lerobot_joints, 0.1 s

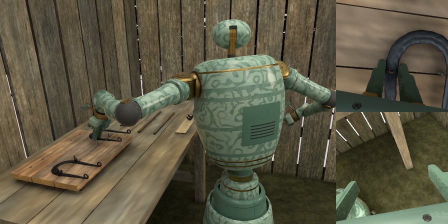R joints -32 55 20 84 -65 66 -114, 337 -475 728, 57 62 -54, 68 -72 -13, 110. L joints 108 123 -103 119 -135 82 20, 289 614 890, 28 25 -93, 68 -73 1, 21. Torso joints 254. Base. Camera -999 704 1448, 89 -31 -34, -35 -94 -5
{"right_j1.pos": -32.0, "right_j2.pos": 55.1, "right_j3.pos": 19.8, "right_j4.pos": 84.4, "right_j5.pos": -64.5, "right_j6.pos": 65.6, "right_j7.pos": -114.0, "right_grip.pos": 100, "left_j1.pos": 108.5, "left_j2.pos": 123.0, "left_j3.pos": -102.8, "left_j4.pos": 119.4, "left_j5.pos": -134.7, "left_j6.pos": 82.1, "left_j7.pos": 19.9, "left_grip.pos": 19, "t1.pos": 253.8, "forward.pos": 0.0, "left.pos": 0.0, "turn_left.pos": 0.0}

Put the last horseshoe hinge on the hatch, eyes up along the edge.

{"right_j1.pos": -32.3, "right_j2.pos": 55.2, "right_j3.pos": 20.2, "right_j4.pos": 84.7, "right_j5.pos": -64.5, "right_j6.pos": 65.6, "right_j7.pos": -113.9, "right_grip.pos": 100, "left_j1.pos": 109.2, "left_j2.pos": 123.6, "left_j3.pos": -104.0, "left_j4.pos": 119.4, "left_j5.pos": -134.9, "left_j6.pos": 81.3, "left_j7.pos": 19.9, "left_grip.pos": 0, "t1.pos": 252.8, "forward.pos": 0.1, "left.pos": 0.0, "turn_left.pos": 0.0}
